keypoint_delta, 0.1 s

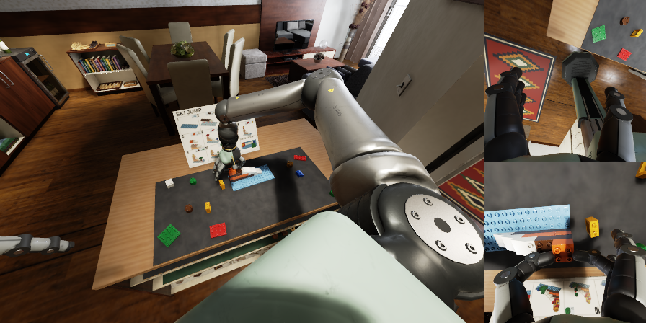R -52 596 483, 0 100 -1, -94 0 -35, 25, tips 0 -24 129, 23 78 145, 0 18 130, -23 78 145. L -372 302 37, 1 100 0, 84 -1 54, 126, tips 0 76 145, 23 -74 147, 0 -74 147, -23 -74 147. Base. Head -33 48. Camera 686, 0 74 67, 100 0 0

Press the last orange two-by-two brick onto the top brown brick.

R500501502486500493514500503t500505498i500500500m500491497r500500499 L500500502499500499499499499 B500500500 E500500
